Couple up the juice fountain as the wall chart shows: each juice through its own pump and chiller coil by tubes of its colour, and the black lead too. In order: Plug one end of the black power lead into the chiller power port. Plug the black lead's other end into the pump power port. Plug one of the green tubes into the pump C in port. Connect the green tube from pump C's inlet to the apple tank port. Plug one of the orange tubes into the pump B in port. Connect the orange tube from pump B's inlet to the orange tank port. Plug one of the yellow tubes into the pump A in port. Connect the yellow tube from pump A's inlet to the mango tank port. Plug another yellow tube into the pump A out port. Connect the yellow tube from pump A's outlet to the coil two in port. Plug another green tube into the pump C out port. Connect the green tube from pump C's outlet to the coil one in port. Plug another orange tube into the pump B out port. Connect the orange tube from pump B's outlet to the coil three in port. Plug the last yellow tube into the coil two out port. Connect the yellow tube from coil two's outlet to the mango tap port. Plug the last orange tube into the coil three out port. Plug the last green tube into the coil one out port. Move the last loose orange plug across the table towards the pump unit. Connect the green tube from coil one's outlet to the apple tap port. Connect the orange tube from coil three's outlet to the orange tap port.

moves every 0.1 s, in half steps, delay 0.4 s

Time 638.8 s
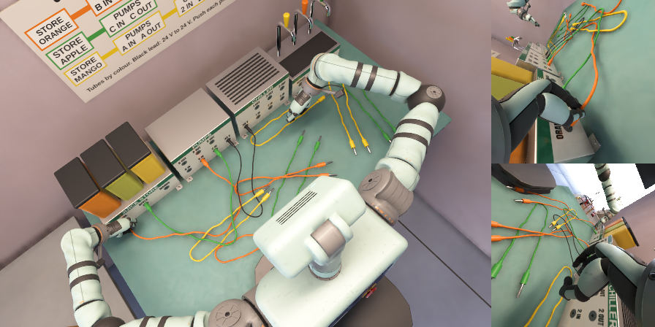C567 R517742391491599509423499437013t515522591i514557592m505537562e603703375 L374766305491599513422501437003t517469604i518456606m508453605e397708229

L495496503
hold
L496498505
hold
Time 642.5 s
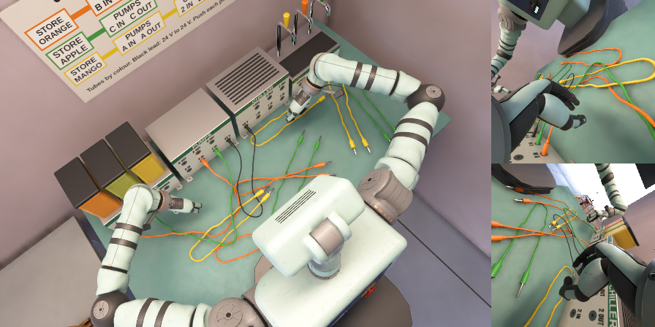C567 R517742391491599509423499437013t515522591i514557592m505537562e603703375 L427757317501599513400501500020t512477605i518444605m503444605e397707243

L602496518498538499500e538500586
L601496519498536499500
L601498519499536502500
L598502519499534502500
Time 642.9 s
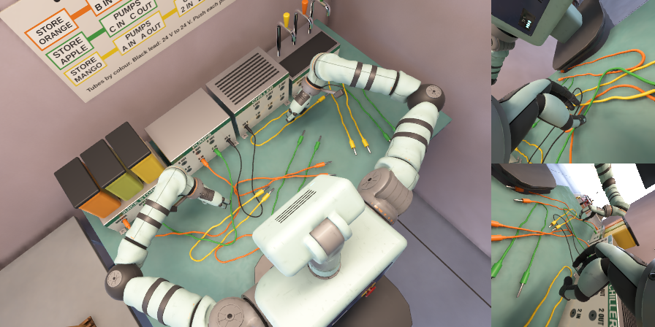C567 R517742391492599509423499437013t515522591i514557592m505537562e603703375 L453757323504599510405501532020t512477605i518444605m503444605e401710260

L579520514500528500500
L556540508501520498500
L527540502501510498500
L506530499
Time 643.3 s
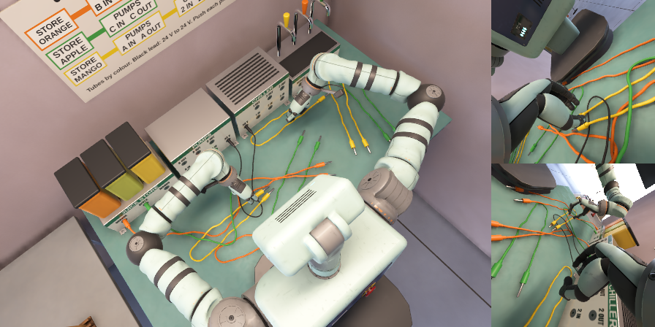C567 R517742391491599509423499437013t515522591i514557592m505537562e603703375 L473757327506600507416501555020t512477605i518444605m503444605e412710280

L500516497
hold
hold
hold
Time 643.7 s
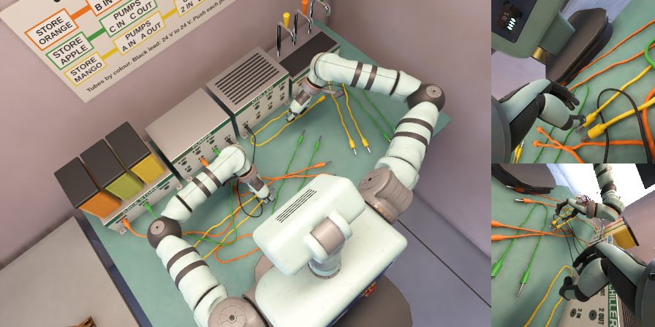C567 R517742392491599509423499437013t515522591i514557592m505537562e603703375 L486765330507600505426502568020t512477605i518444605m503444605e422715290

hold
hold
L498498496
hold
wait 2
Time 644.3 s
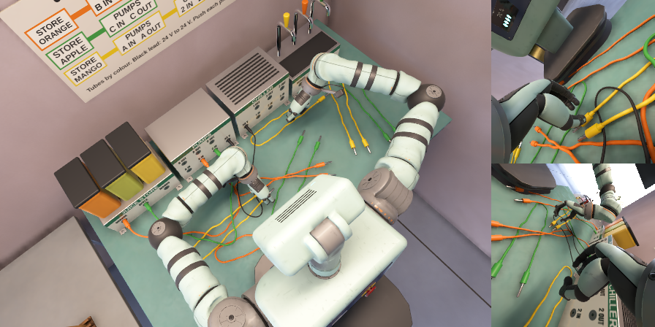C567 R517742392491599508423499437013t515522591i514557592m505537562e603703375 L486767330507600505426502567020t512477605i518444605m503444605e423717290

L501506496
L502514491502502501500
L503526490
L504534493500502500500
L501528496
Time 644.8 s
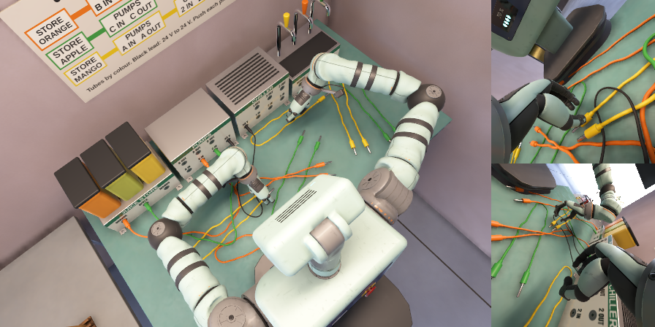C567 R517742392491599508423499437013t515522591i514557592m505537562e603703375 L486767329507600505426502567020t512477605i518444605m503444605e423717289

L498518496
L500508497
hold
L497498500
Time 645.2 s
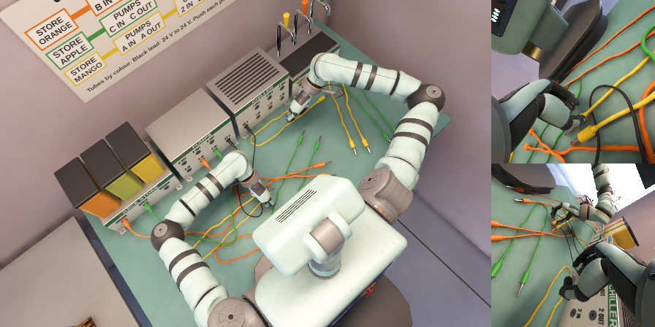C567 R517742391491599509423499437013t515522591i514557592m505537562e603703375 L487772328507600506427501568020t512477605i518444605m503444605e423721289

L493500502
hold
L497498500
hold
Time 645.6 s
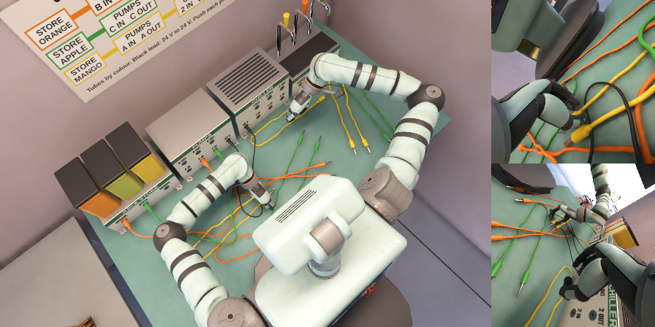C567 R517742391491599509423499437013t515522591i514557592m505537562e603703375 L487775328507600505427501568020t513477604i518444605m503444605e424723288

hold
Lm500501500
Lt500497500i500504500m500505500
Lt500496500
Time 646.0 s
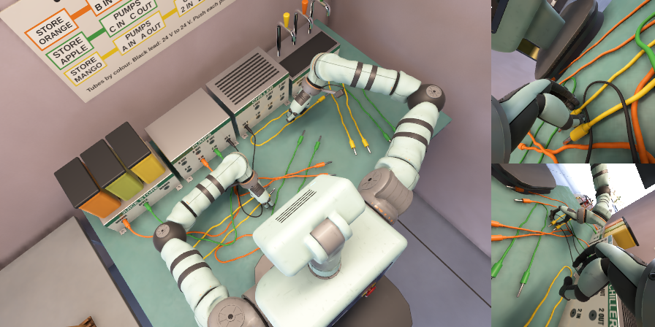C567 R517742391491599509423499437013t515522591i514557592m505537562e603703375 L486776329507600505427501568018t512475604i518444605m503444605e424723288

Li500504500m500505500
Lt500496500i500504500m500505500
Lt500498500i500504500m500501500
Lt500501500i500504500
Li500504500m500499499
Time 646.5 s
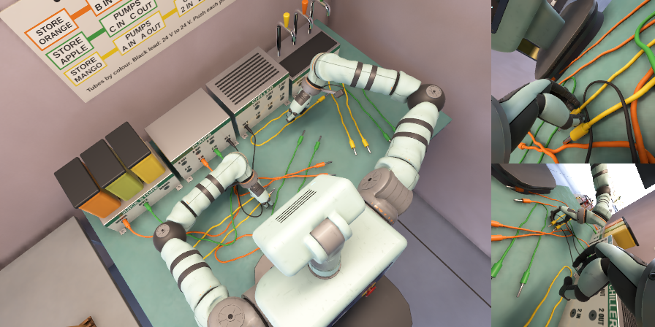C567 R517742391491599508423499437013t515522591i514557592m505537562e603703375 L486775329507600506427501568016t513475604i518446605m503447605e424723288

Li500504500
Li500505500
Lt500498500
Lt501490498i499505498m500503499
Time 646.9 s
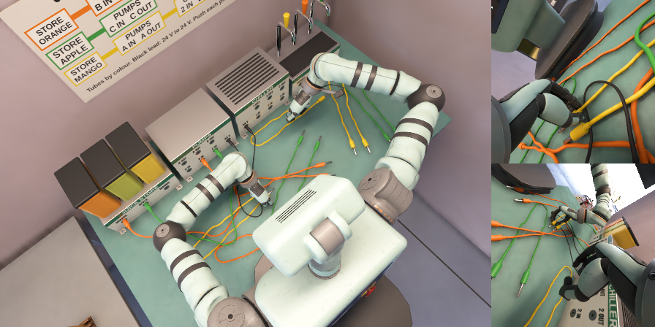C567 R517742391491599509423499437013t515522591i514557592m505537562e603703375 L486775329507600506427501568010t513473605i518452605m503449606e424723288

Lt502483494i499508495m500505498
Lt502480492i499512494m500507497
hold
hold
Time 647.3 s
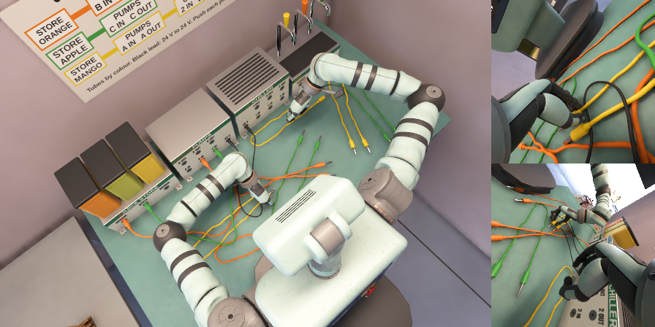C567 R517742391491599509423499437013t515522591i514557592m505537562e603703375 L486775329507600505427501568009t513474605i518455606m503449605e424723288

Lt501483494i499512495
Lt501488496i499508497m501505499
hold
Lt501487495i498509496
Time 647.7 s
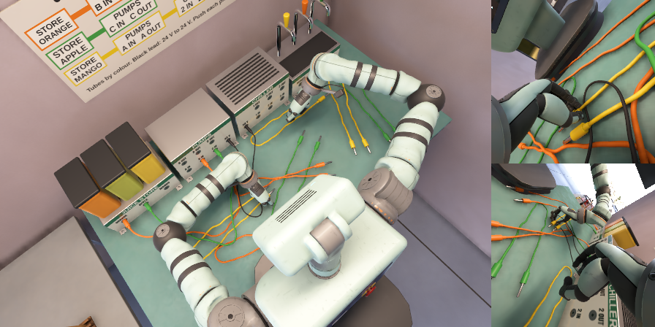C567 R517742392491599508423499437013t515522591i514557592m505537562e603703375 L486775329507600505427501568005t513470604i518455605m503450605e424723288

Lt501486495
L500490497t501487496
L500476497
L498452499
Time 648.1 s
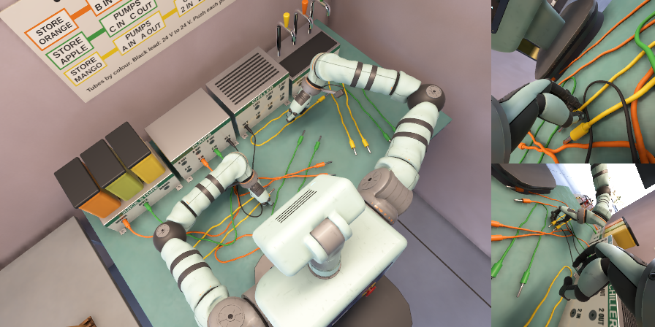C567 R517742391491599509423499437013t515522591i514557592m505537562e603703375 L486775329507600505427501568005t514471604i519455605m503450605e424723288

L498426499500498500500
L486432501500488500500t501486495
L466456506500474500500t501484494i498511495m500506497
L455476507500466500500
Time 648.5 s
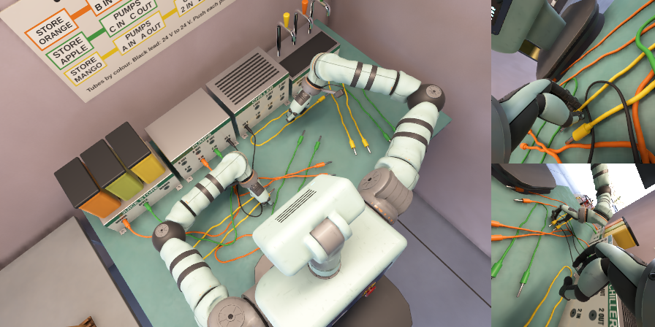C567 R517742392491599508423499437013t515522591i514557592m505537562e603703375 L486773329507600505427501568005t513471604i519455605m504450605e423721289

L452492507501464498500t501487495i499509496m500505498
L454498508501464498500
L454496508500464500500
L453496510500464500500t501487496e474492465
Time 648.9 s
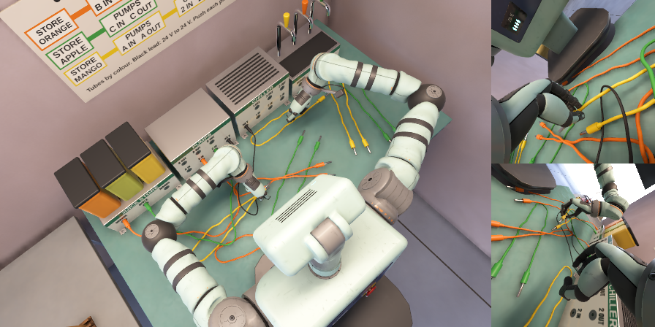C567 R517742392491599508423499437013t515522591i514557592m505537562e603703375 L482760330506600507420501560005t513470604i518455605m504450605e419713287

L453496510502464501500
L454498508502464501500
L454498508503464500500
L454496508503464500500
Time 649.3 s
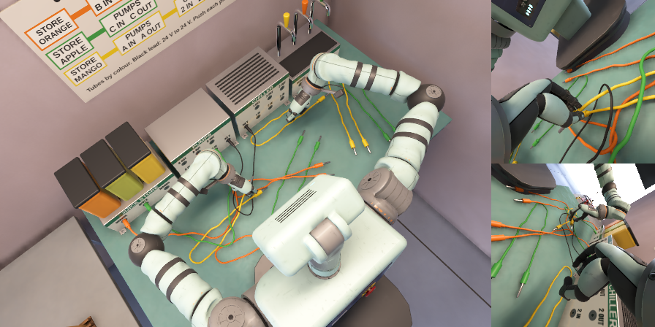C567 R517742391491599508423499437013t515522591i514557592m505537562e603703375 L472760332504600508407501536005t513470604i518455605m503450605e412713278

L454496508500464500500
L454498508500464500500
L454496508502466501500
L454496508502466501500
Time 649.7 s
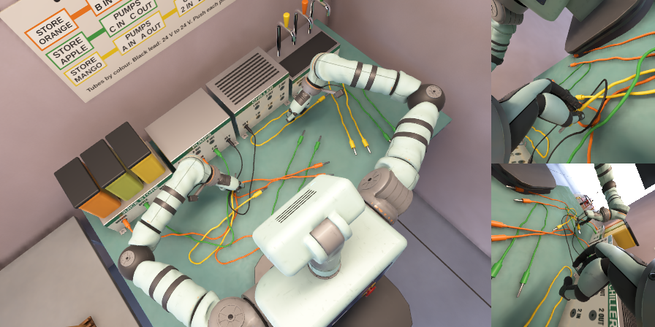C567 R517742391491599508423499437013t515522591i514557592m505537562e603703375 L461759335502599510400501508005t513470604i518455605m503450605e406712270

L453496510502464501500
L455496510502464501500
L455498510503464500500
L455508510502466501500
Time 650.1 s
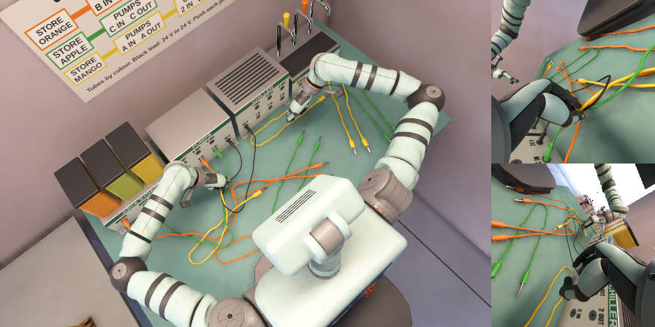C567 R517742391491599508423499437013t515522591i514557592m505537562e603703375 L450759338499599510402501481005t513470604i518455605m503450605e403711263

L460522511502470501500
L471528510502480501500e500508497
L485528506500492500500t501486495i499510496m500506498e503510503
L496518502t501487496m500505498
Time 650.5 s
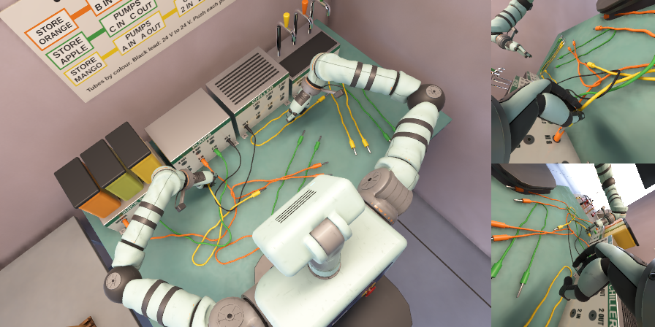C567 R517742391491599509423499437013t515522591i514557592m505537562e603703375 L440759340495599511411501454005t513470604i518455605m503450605e401710258

L500504500502500501500
hold
hold
hold
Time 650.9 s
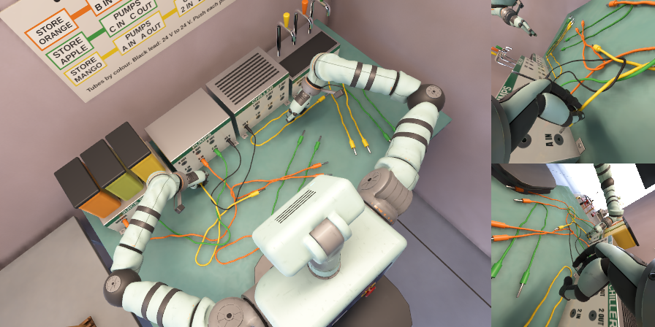C567 R517742391491599509423499437013t515522591i514557592m505537562e603703375 L433765343493599510419501441005t513470604i518455605m503450605e401712256

L500496497500498500500
L496496502502494501500
L494496508503492500500
L491494511503492500500
L487496513
